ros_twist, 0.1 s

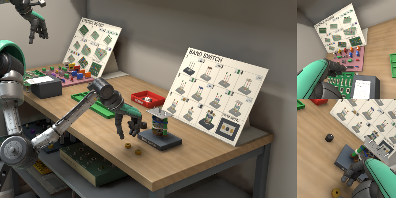R 180 -609 895, 0 0 -100, 83 -55 0, 28, tips 15 25 125, 24 68 125, 6 68 125, -10 40 66, -21 39 60. L 506 -67 1127, 0 0 -100, -100 0 0, 96, tips 15 12 123, 21 -106 124, 4 -106 125, -13 -107 122, -28 -104 102. Base. Camera -1091 -1107 1525, 89 30 -34, 32 -95 1

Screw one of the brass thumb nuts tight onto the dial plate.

right_twist: {linear: {x: 0.001, y: 0.000, z: -0.095}, angular: {x: 0.00, y: 0.00, z: 0.00}}
right_gripper: {position: 0.028}
right_thumb: {thumb_x: 0.000, thumb_y: 0.020, thumb_z: 0.000}
right_index: {index_x: 0.000, index_y: 0.000, index_z: 0.000}
right_middle: {middle_x: 0.003, middle_y: -0.017, middle_z: -0.005}
right_ring: {ring_x: 0.000, ring_y: 0.000, ring_z: 0.000}
right_little: {little_x: 0.000, little_y: 0.000, little_z: 0.000}
left_twist: {linear: {x: 0.000, y: 0.000, z: 0.000}, angular: {x: 0.00, y: 0.00, z: 0.00}}
left_gripper: {position: 0.096}
left_thumb: {thumb_x: 0.000, thumb_y: 0.000, thumb_z: 0.000}
left_index: {index_x: 0.000, index_y: 0.000, index_z: 0.000}
left_middle: {middle_x: 0.000, middle_y: 0.000, middle_z: 0.000}
left_ring: {ring_x: 0.000, ring_y: 0.000, ring_z: 0.000}
left_little: {little_x: 0.000, little_y: 0.000, little_z: 0.000}
cmd_vel: {linear: {x: 0.000, y: 0.000}, angular: {z: 0.00}}
